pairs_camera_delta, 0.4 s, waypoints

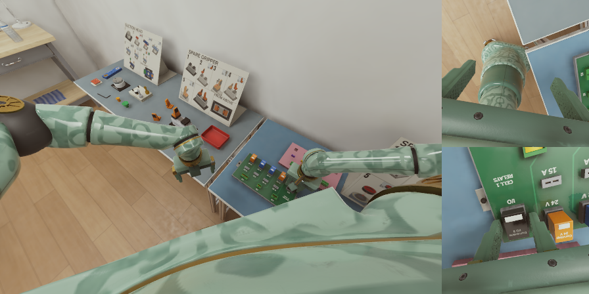R 310 167 678, 0 56 83, -78 -52 35, 40. L -90 101 588, 0 56 83, 95 -25 17, 110. Base. Camera 700, 0 -56 -83

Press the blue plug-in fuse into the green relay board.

R: position x=+1 y=-9 z=-11 rotation rx=+0.0 ry=+0.4 rz=+0.4 | L: position x=+0 y=+0 z=+0
